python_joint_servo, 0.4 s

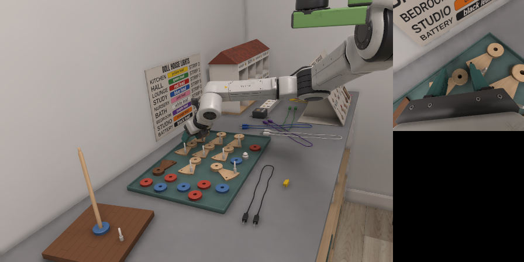R joints 62 61 -87 81 -154 59 54, 960 -213 45, 63 -30 -72, -42 -91 0, 52. Torso joints 406. Base. Camera 351 672 509, 51 -77 -38, -85 -51 -10
arm.servo_j([1.085, 1.062, -1.510, 1.416, -2.679, 1.023, 0.939])
arm.gripper.move(0.052)
torso.move(0.406)
base.move(0.000, 0.000, 0.000)

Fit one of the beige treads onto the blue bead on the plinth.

arm.servo_j([1.082, 1.044, -1.517, 1.397, -2.697, 1.001, 0.942])
arm.gripper.move(0.031)
